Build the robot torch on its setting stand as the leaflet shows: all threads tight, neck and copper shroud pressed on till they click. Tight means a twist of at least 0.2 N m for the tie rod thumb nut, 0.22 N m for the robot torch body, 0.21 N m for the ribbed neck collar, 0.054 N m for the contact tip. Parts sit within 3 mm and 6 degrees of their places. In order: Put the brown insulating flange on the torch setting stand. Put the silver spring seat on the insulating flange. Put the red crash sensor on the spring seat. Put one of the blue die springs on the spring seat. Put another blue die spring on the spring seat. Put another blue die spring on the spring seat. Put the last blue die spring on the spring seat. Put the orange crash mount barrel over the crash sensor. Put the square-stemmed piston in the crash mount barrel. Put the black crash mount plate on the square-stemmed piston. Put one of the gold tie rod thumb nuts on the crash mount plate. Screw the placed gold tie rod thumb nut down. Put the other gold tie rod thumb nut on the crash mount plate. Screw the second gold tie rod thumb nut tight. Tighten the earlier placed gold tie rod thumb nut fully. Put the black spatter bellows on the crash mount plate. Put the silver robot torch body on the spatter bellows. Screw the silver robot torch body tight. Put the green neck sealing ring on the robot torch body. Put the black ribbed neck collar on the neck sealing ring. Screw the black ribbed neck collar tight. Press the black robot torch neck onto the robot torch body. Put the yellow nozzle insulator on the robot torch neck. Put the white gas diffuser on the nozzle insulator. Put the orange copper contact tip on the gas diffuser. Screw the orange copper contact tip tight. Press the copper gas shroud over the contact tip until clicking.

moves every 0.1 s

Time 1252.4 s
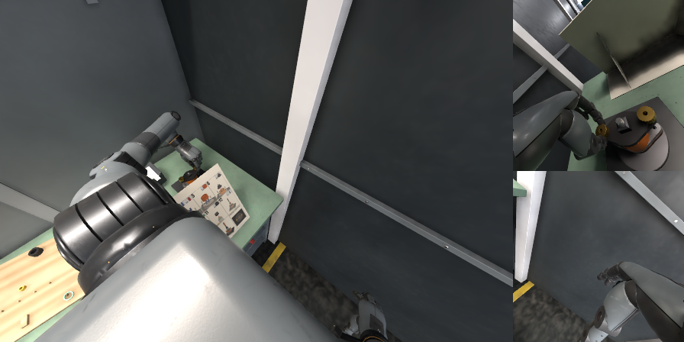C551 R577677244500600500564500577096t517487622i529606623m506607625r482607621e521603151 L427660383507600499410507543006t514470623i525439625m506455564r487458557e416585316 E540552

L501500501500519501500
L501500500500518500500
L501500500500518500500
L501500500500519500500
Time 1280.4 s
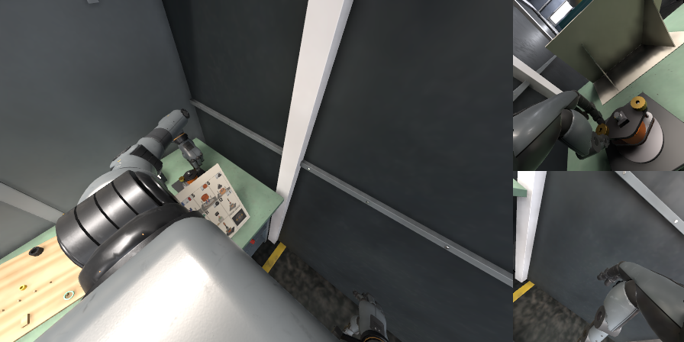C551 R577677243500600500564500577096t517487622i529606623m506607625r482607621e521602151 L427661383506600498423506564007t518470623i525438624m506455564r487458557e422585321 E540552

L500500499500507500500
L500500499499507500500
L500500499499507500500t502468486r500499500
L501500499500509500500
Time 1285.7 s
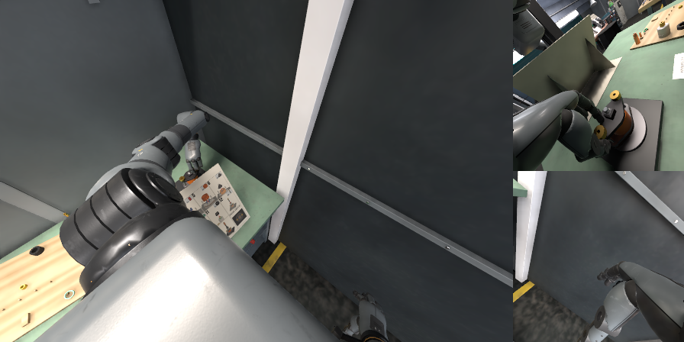C551 R577677244500600500564500577096t517487622i529606623m506607625r482607621e521602151 L427661382503600494480506598017t517477624i526431625m506456575r487460567e433584329 E540552

hold
hold
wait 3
L505499502500490500500
L510499503500479500500
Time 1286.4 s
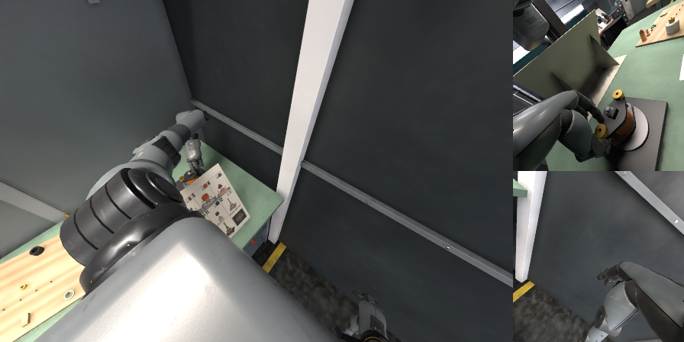C551 R577677244500600500564500577096t517487622i529606623m506607625r482607621e521602151 L428660383503600495469506595017t517477624i526431625m506456575r487460567e433584329 E540552

L507500502499471501500
L502500501499466502500
L499500501499464502500
L498500500499464501500
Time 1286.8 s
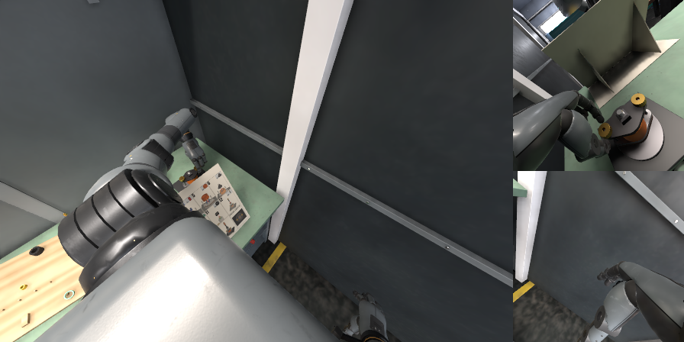C551 R577677244500600500564500577096t517487622i529606623m506607625r482607621e521602151 L429661384503600494427506568017t517477624i526431625m506456575r487460567e429585326 E540552

R500500499 L499500500499464501500
L499499501499464502500
L499499501500464502500
L499500500500464501500e471506464
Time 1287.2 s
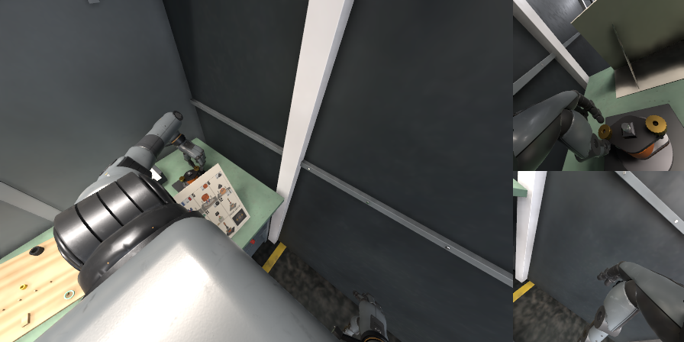C551 R577677243500600500564500577096t517487622i529606623m506607625r482607621e521602151 L429660384503600494402504519017t516477624i526431625m506456575r487460567e416589314 E540552

L499500499500466501500
L499500500500470501500
L499500500500476501500
L500500500500483500500
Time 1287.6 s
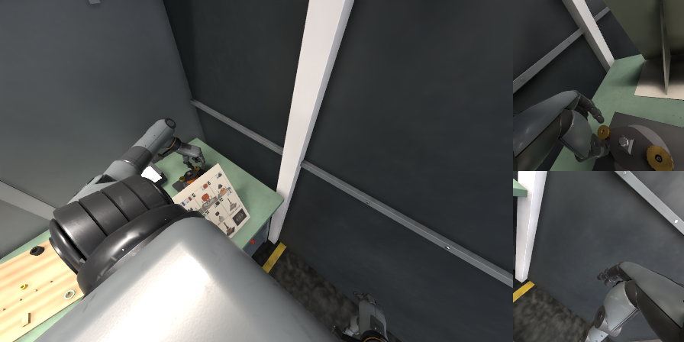C551 R577677243500600500564500577096t517487622i529606623m506607625r482607621e521603151 L428660384503600495403502478017t516477624i526431625m506456575r487460567e408591301 E540552

L501501500500492500500
L500500500500498500500
hold
Lt501499500
hold
L499501498
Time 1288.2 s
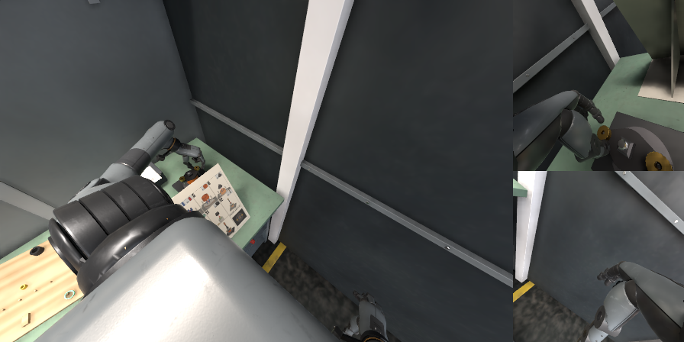C551 R577677243500600500564500577096t517487622i529606623m506607625r482607621e521602151 L428660384504600495404502473018t516477624i526431625m506456575r487460567e407591298 E540552

L497501498
hold
hold
hold
Lt500495500i500505500
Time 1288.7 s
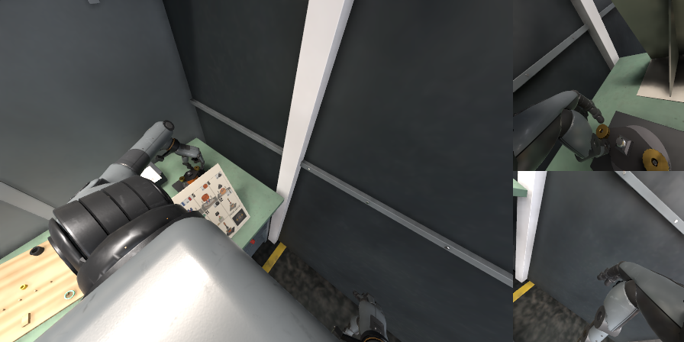C551 R577677243500600500564500577096t517487622i529606623m506607625r482607621e521602151 L427661384504600495404502473016t517476624i526431625m506456575r487460567e407591298 E540552

hold
Lt500495500i500505500
Lt500501500i500505500
Li500505500
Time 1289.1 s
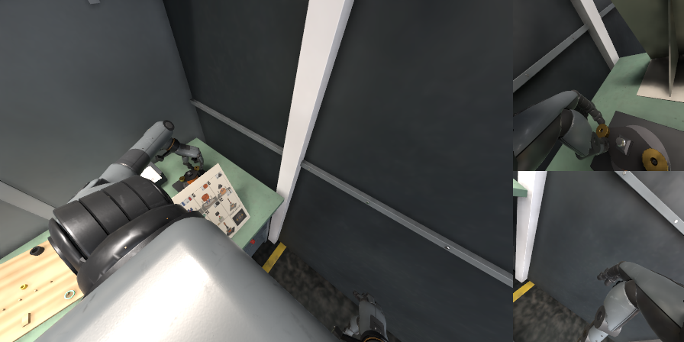C551 R577677243500600500564500577096t517487622i529606623m506607625r482607621e521602151 L427661384504600495404502474012t517474624i525436625m506456575r487460567e407591298 E540552

Lt500492498i499507498
Lt502478494i499517493m500500497r500500497
Lt502476493i498518492
Lt503482495i499513495m500500497r500500497
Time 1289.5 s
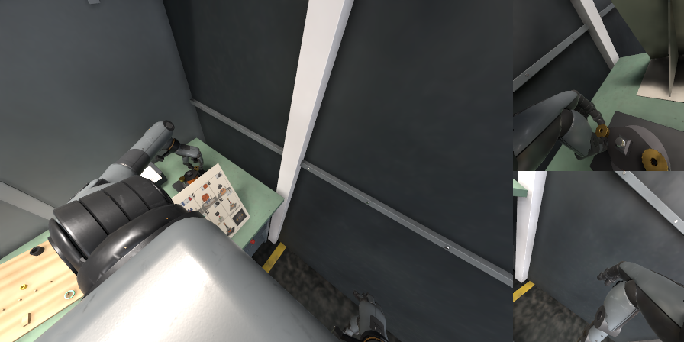C551 R577677243500600500564500577096t517487622i529606623m506607625r482607621e521602151 L427661384504600495404502474008t515471623i525438625m506456572r487460564e407591298 E540552

L500500500i499514494m500500497r500500497
Lt504483495i499515494m500500497r500500497
Lt504482495i499516494m500500497r500500497
Li499517494m500500497r500500497
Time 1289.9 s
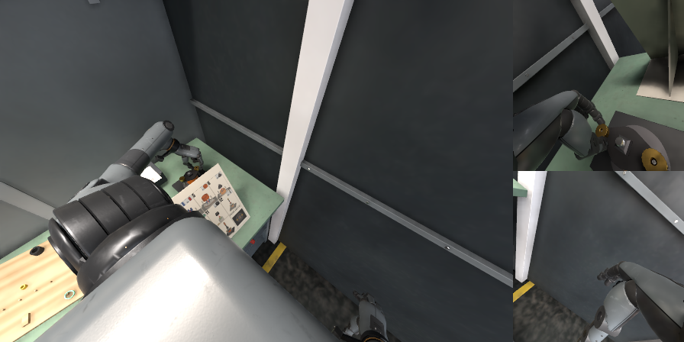C551 R577677243500600500564500577096t517487622i529606623m506607625r482607621e521602151 L427661383504600495404502474008t516471623i525438624m506456568r487460560e407591298 E540552

L500500500500503500500t504481494i499518493m500500497
L501500500500509500500t504480494m500500497r500499498
L501500500500513500500i498519492m500500497r500499498
L501499501500514500500t504479493i499520492
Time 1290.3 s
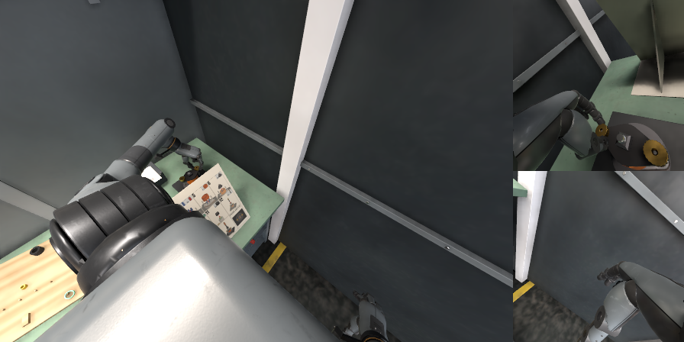C551 R577677243500600500564500577096t517487622i529606623m506607625r482607621e521602151 L427661383503600494401502488008t517471623i525438624m506456565r487459558e408591301 E540552

L501500500500514500500t503477492i498521491m500499498r500499499
L501500500500514500500t503474490i498524489
L501499500499514500500t504471489i498527487r500499499
L501499500499514500500t504468487i498530485r500499499
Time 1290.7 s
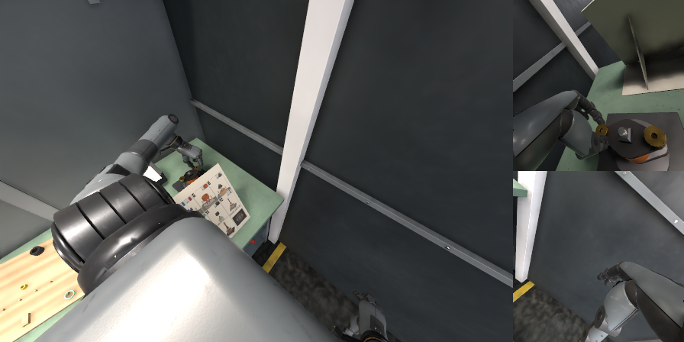C551 R577677243500600500564500577096t517487622i529606623m506607625r482607621e521602151 L428661384502600494400502508008t518471623i525438624m506455563r487458557e412589308 E540552

L501499500500512500500t504468486i498530484
L501499500500509501500
L501499499500506501500t503468486
L501499499500505500500
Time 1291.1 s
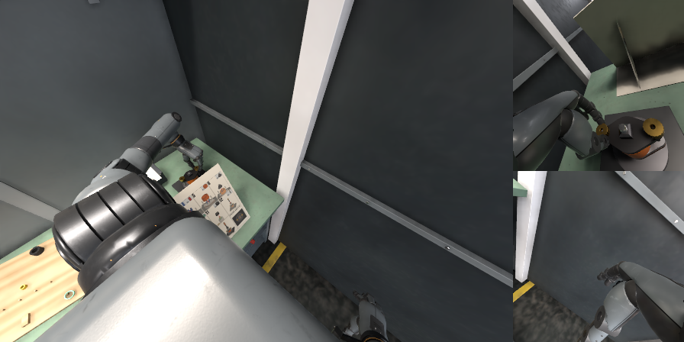C551 R577677243500600500564500577096t517487622i529606623m506607625r482607621e521602151 L428661383500600494402502520008t518471623i525438624m506455563r486457556e414588312 E540552

L500500500500500500500
L500500500
hold
hold
hold
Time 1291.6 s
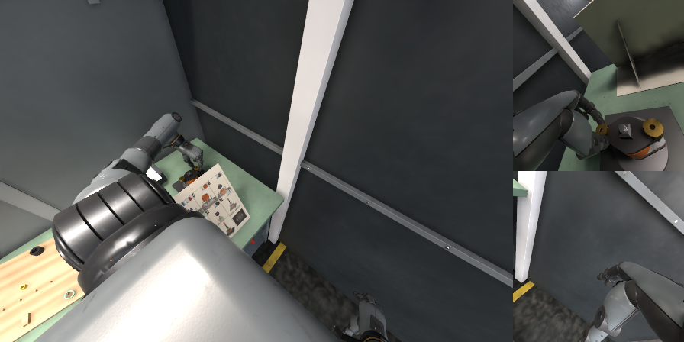C551 R577677243500600500564500577096t517487622i529606623m506607625r482607621e521602151 L428661384501600494402502519007t518470623i525438624m506455563r486457556e414589312 E540552

hold
L500499500500503500500
L501499500500506500500
L501499500500507500500
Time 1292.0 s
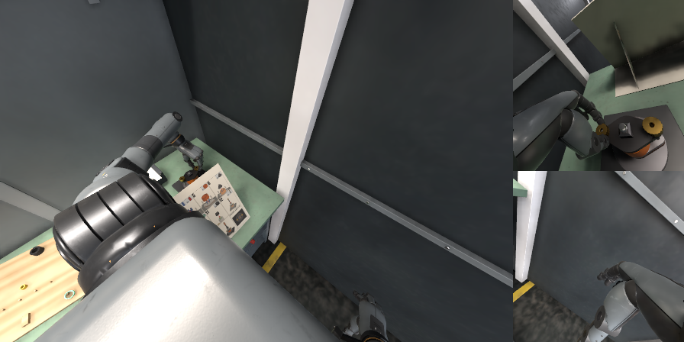C551 R577677243500600500564500577096t517487622i529606623m506607625r482607621e521602151 L428661383500600494403502523008t518471623i525438624m506455563r486457556e415588313 E540552

L501499500500507500500
L500499500500506500500
L500499499500505500500t501468486
hold
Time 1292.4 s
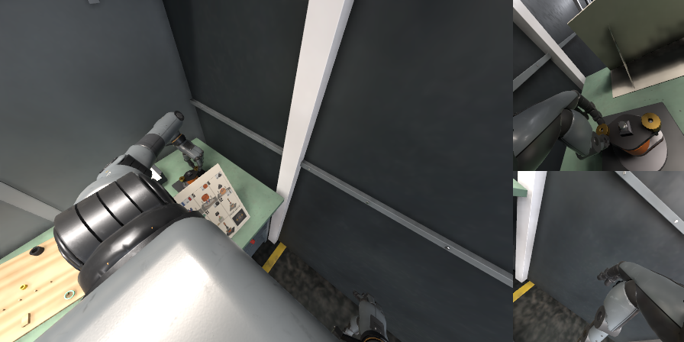C551 R577677243500600500564500577096t517487622i529606623m506607625r482607621e521602151 L428661383500600494405502530008t519471623i525438624m506455563r486457556e417588314 E540552

hold
L500500500
hold
Lt500483495i499516494
Lt501500500i500501500
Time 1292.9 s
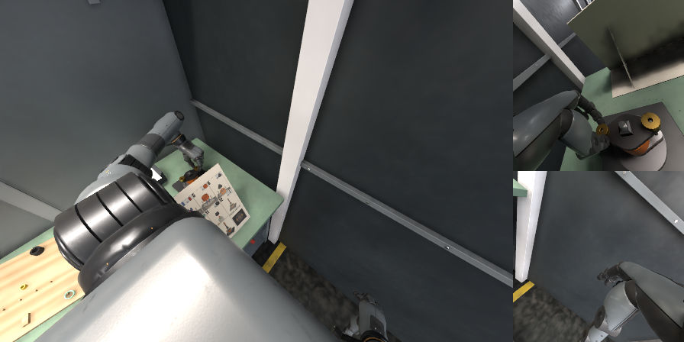C551 R577677243500600500564500577096t517487622i529606623m506607625r482607621e521602151 L428661384500600494405502530008t519471623i525438624m506455563r486457556e417588315 E540552

Lt500501500i500499500
Lt500501500i500499500
Lt499501500i500499500
Lt499502500i500498500
Lt499505500i501495500m500501504r500501504
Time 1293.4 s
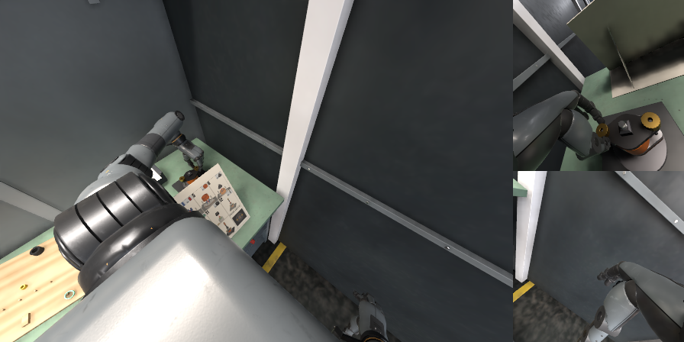C551 R577677243500600500564500577096t517487622i529606623m506607625r482607621e521602151 L428661384500600494405502531013t519474624i525435625m506455563r486457556e417588315 E540552

Lt499504500m500502507r500501505
Lt499502500i500498500m500501508r500500506
Lt499500500m500500506r500501505
Lm500499504r500501505
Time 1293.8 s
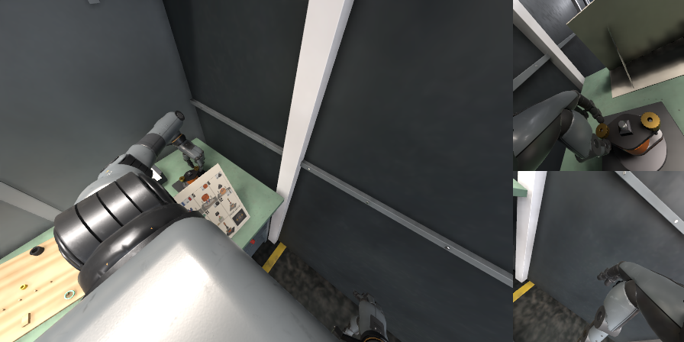C551 R577677243500600500564500577096t517487622i529606623m506607625r482607621e521602151 L428661383500600494405502531017t518477624i526431625m506457572r487458563e417588315 E540552

Lm500500503r500501504
Lm500500502r500501502
Li500499500
hold
L500497500t499501500i500498500
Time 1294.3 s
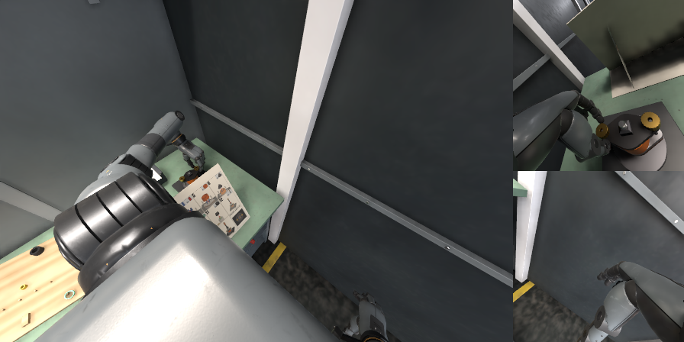C551 R577677243500600500564500577096t517487622i529606623m506607625r482607621e521602151 L428661384500600494405502531017t517477624i526431625m506456575r487460566e417588315 E540552

L500494500
L500490499t500501500
L500487499
L498487497500496500500
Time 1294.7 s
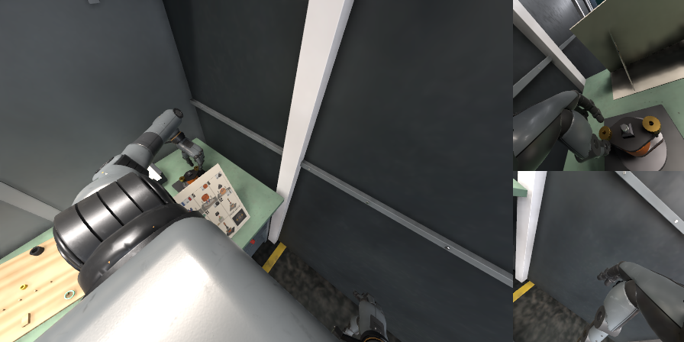C551 R577677243500600500564500577096t517487622i529606623m506607625r482607621e521602151 L428657383500600494405502531019t517478624i526429625m506456575r487460566e415587314 E540552

L494490493501489500500
L490494488501484501500
L488497486501483500500
L488499487502483500500
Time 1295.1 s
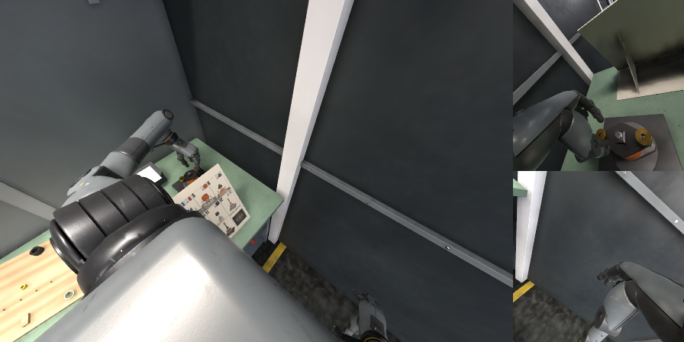C551 R577677243500600500564500577096t517487622i529606623m506607625r482607621e521602151 L424654379500600495401501511019t517478624i526429625m506456575r487460566e406587303 E540552

L489500488502483500500
L490499488501483500500
L490499488501483500500
L489500487501483501500e489499469
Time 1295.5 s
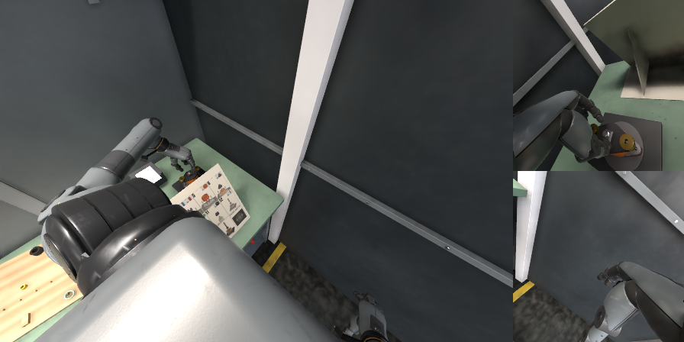C551 R577677243500600500564500577096t517487622i529606623m506607625r482607621e521602151 L419653374501600497401500484019t517478624i526429625m506456575r487460566e400588289 E540552

L489500487502483501500e490498469
L489499488502483500500
L489500488501483500500
L492503490501487500500
